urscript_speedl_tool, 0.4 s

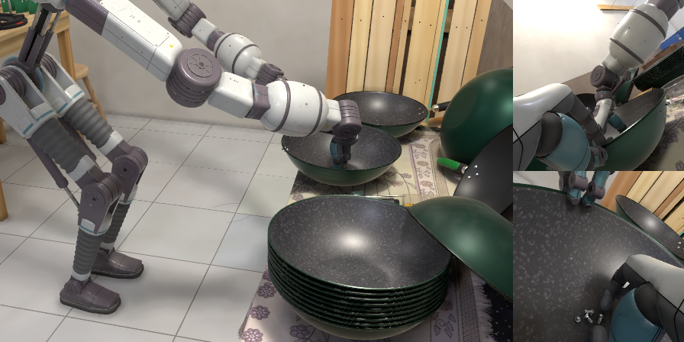R 272 793 1547, 1 100 1, 30 -1 95, 13, tips 24 35 133, 26 82 135, 9 55 92. L 166 691 1680, 37 74 -56, -41 67 62, 0, tips 22 -54 151, 30 -71 153, 6 -72 154. Base. Camera 1347, 1 46 89, 100 -2 0

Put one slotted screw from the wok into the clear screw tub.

speedl(in_tool([0.001, 0.002, 0.002, 0.00, 0.00, 0.00]), a=5) # right
rq_move(241) # right
set_thumb([0.000, 0.012, 0.000]) # right
set_index([0.005, -0.015, -0.002]) # right
set_middle([0.000, 0.000, 0.000]) # right
speedl(in_tool([0.000, 0.000, 0.000, 0.00, 0.00, 0.00]), a=5) # left
rq_move(255) # left
set_thumb([0.004, 0.001, 0.001]) # left
set_index([0.000, 0.000, 0.000]) # left
set_middle([0.000, 0.000, 0.000]) # left
set_base([0.000, 0.000, 0.000])
